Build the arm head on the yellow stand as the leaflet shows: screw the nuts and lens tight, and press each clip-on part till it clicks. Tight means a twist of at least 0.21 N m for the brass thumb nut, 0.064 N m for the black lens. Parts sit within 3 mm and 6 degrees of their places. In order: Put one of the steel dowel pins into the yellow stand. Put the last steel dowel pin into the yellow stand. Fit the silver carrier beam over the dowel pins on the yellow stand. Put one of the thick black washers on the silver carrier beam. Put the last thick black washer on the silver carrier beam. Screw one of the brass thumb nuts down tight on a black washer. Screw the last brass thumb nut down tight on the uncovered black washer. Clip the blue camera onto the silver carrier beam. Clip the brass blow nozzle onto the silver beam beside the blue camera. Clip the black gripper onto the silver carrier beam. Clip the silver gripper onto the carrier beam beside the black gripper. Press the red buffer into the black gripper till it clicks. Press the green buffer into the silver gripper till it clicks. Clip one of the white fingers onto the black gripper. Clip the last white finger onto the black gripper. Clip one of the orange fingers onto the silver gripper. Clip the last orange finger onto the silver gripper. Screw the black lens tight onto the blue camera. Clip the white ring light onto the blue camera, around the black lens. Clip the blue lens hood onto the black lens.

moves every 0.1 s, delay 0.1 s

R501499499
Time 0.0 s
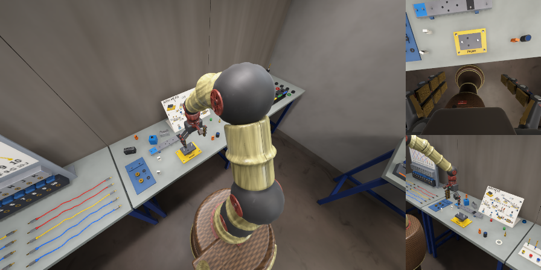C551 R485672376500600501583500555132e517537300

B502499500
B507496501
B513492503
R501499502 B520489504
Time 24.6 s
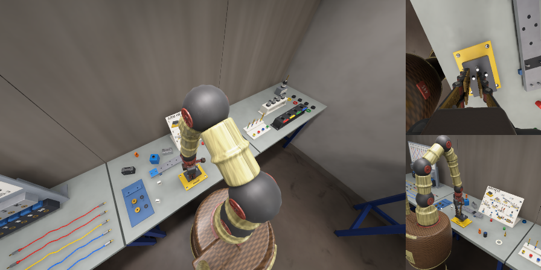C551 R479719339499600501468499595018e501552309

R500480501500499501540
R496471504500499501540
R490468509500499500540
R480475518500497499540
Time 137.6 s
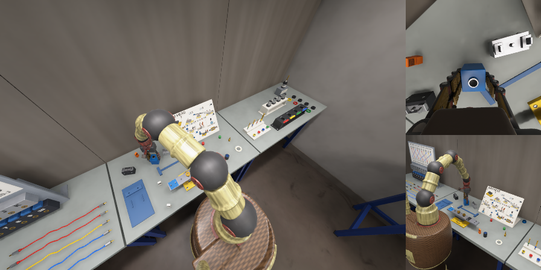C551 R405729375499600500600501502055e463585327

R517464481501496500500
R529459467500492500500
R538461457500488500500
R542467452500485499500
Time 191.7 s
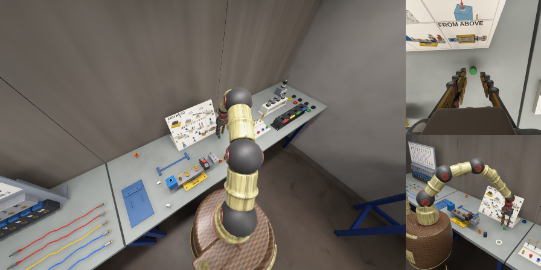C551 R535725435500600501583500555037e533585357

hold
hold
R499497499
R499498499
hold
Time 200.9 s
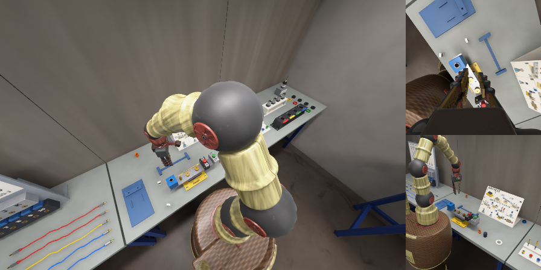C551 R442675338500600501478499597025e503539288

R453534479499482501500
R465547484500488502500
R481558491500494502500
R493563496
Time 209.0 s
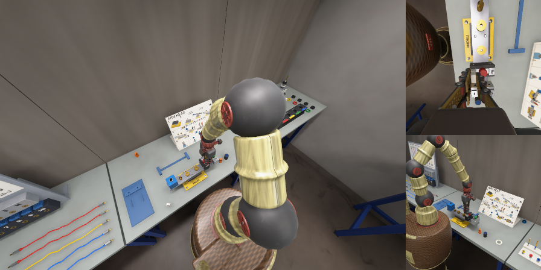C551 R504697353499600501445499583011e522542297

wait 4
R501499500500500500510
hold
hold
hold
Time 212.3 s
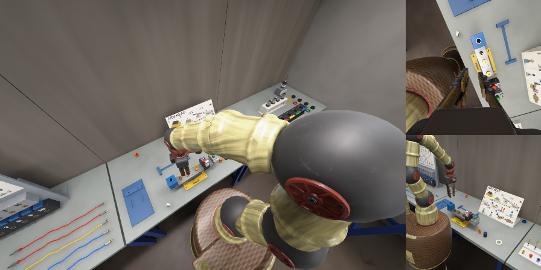C551 R469666319501600502481498598025e533533266

R450506451498517502500
R453518454498514502500
R459531460498512502500
R471547471498508502500
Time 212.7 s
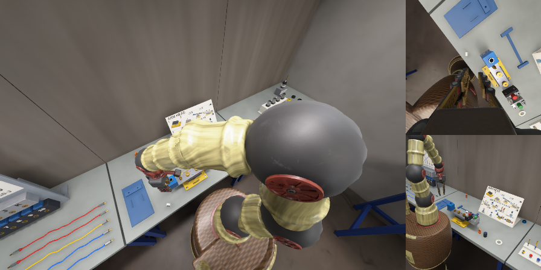C551 R451671302501600502500498600025e526533270

R483559482
R494567491
R500568496499501502500
R502566499
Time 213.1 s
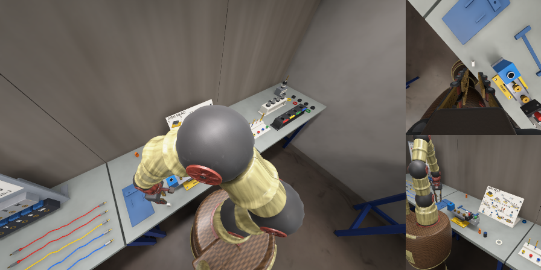C551 R444700296500600500506500600025e498543279

R502560499
R502545499
R502529499
R503514499
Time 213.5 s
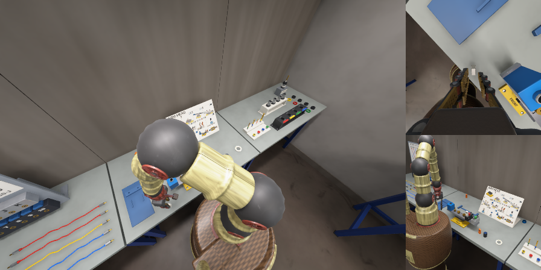C551 R445720295500600500506500600025e483554283

hold
hold
hold
hold
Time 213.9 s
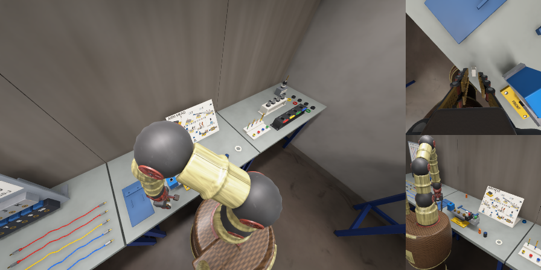C551 R445722295499600500506500600025e481555284

hold
R501498501
R501498501
hold
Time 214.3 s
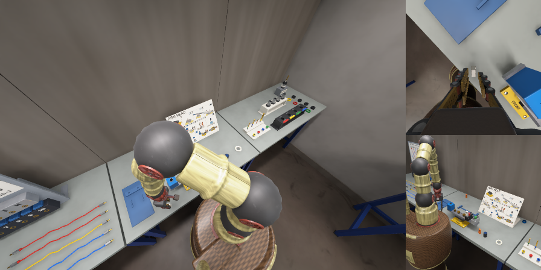C551 R445722296499600500506500600025e482555284

hold
R501510499
R502520499
R502523500
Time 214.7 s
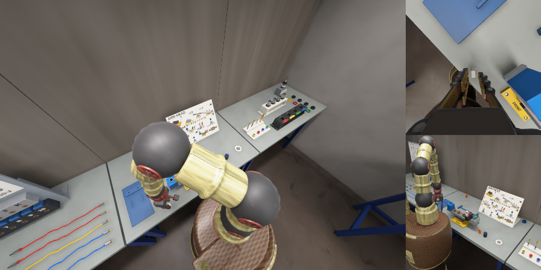C551 R444726296499600500506500600025e477559285

R501517500500500500500
R501508500
hold
hold
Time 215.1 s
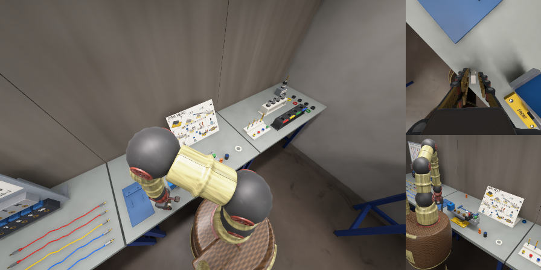C551 R445731296499600500506500600025e475562286

R502499499500500500475
R501499500
hold
hold
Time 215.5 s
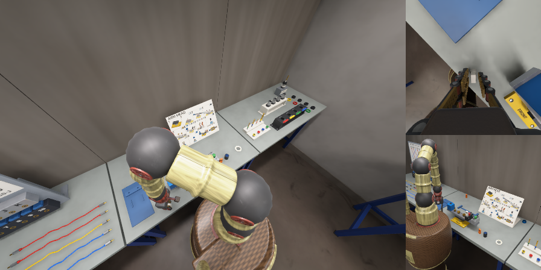C551 R445731296499600500506500600025e474562286

hold
hold
hold
hold
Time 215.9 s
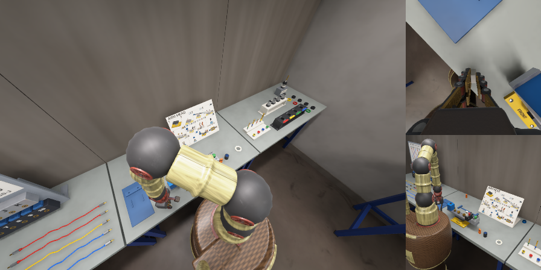C551 R445731296499600500506500600011e474562286

hold
hold
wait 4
R502498499
hold
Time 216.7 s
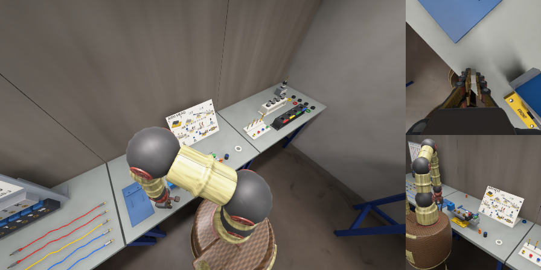C551 R445731296499600500506500600011e474562286

hold
hold
R502488500
R502477500
R501464500
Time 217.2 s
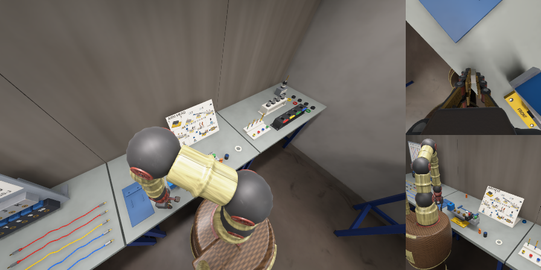C551 R445728295499600500506500600011e478559285

R502456501
R504444504500499500500
R508438509500498499500
R517441521500496499500
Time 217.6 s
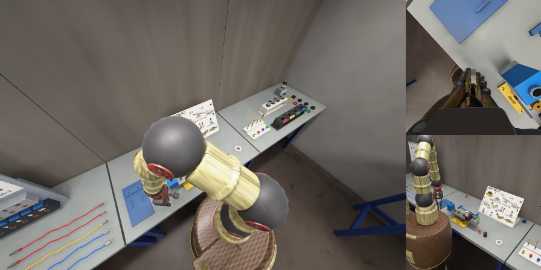C551 R446708297498600500505500600011e496545280

R527451533500494499500
R535466545500490499500
R540478552501486498500
R542489554501484498500
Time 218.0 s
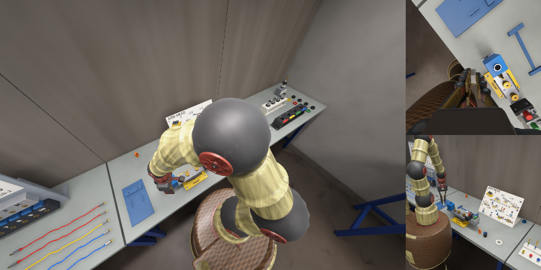C551 R457691312498600499493501600011e513538280

R543493555502483498500
R544495555502482499500
R544495555502482499500
R545496555502482498500
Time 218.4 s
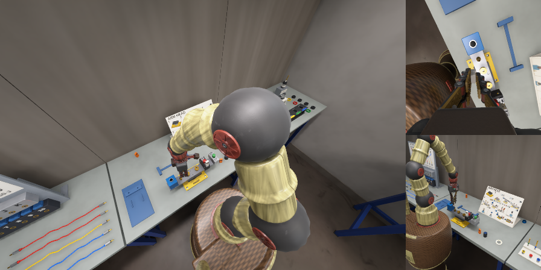C551 R474688335498600499469500595011e518538285

R544497555502483498500
R541501552501486498500
R537505547501490499500
R526510533502493499500
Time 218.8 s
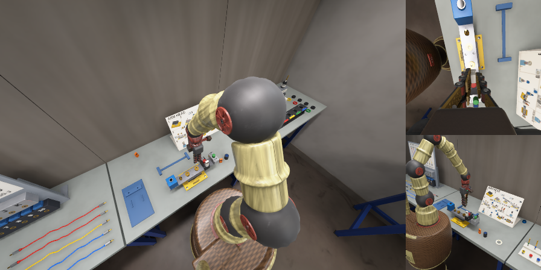C551 R491688357499600499449500586011e519540297

R515512518
R507508506
hold
hold
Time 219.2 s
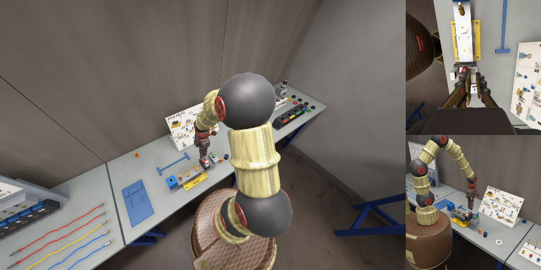C551 R497692364499600501445499584011e519542301

hold
hold
hold
R500499500
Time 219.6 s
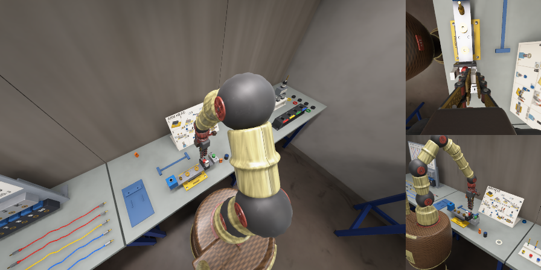C551 R497692364500600501445499584011e519542301

hold
R500499499
hold
hold
hold
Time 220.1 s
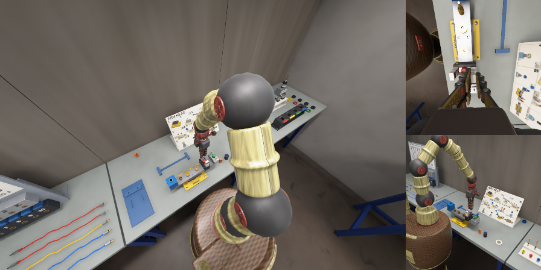C551 R496692364500600501445499584011e519542301

R501500499
R501502499
R501503499
R501504499
R501504499
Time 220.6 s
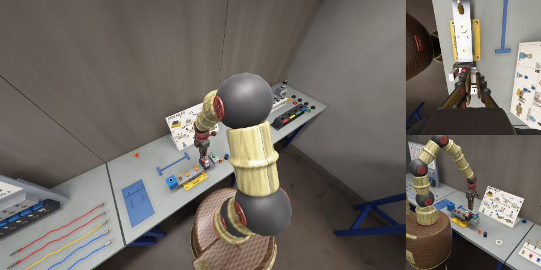C551 R497693364500600501445499584011e518542302

R501504499
R501503500
R501503500
R501503499
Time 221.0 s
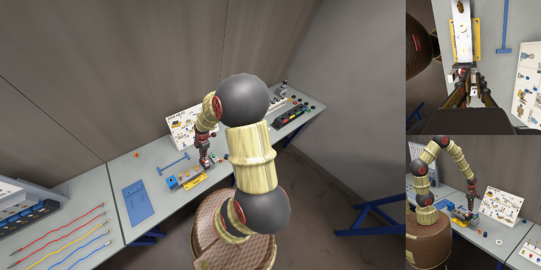C551 R497696364500600501445499584011e518543304

R501504499
R501504499
R501504499
R501506498
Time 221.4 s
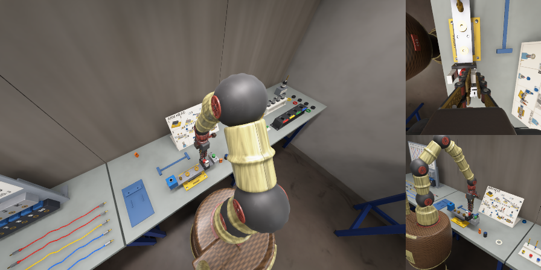C551 R496697364500600501445499584011e517544306

R501508498
R501509498
hold
hold
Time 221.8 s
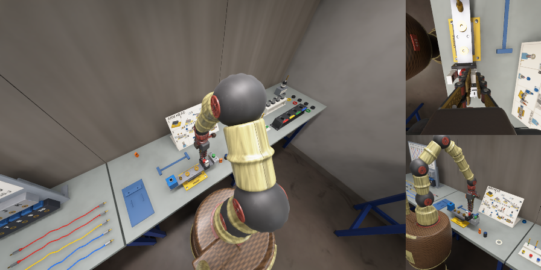C551 R496697365500600501445499584011e517544306

R501504499
R501500499499500500510
R501499499
hold
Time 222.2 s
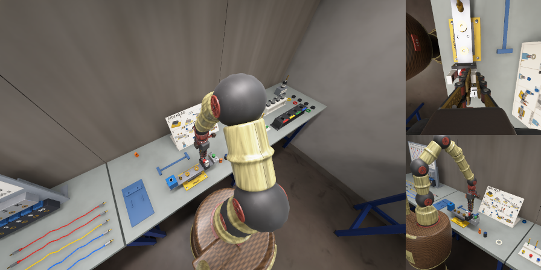C551 R496697364500600500445500584011e517544305

hold
hold
hold
hold
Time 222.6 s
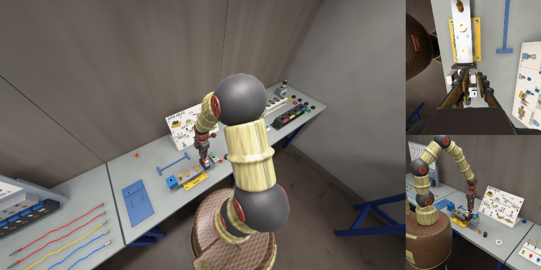C551 R497697364500600500445500584021e517544305

hold
hold
hold
R501498499
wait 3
R501489499
R501478499
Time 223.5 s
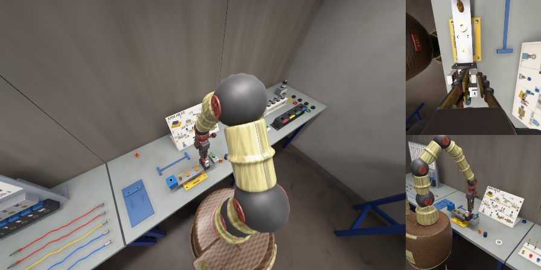C551 R497696364500600500445500584021e518543304

R501467499
R503460499500500500504
R510451502500501500500
R519447505500503500500
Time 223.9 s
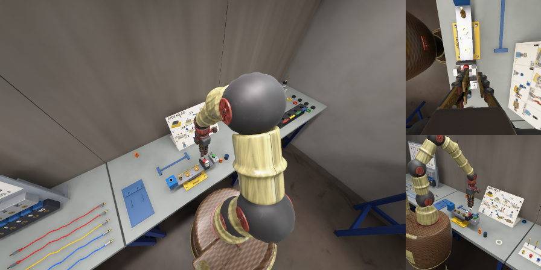C551 R498683364500600501445499584021e521539296

R532455510500507500500
R544469513499511500500
R553487516499515500500
R557503518499517499500
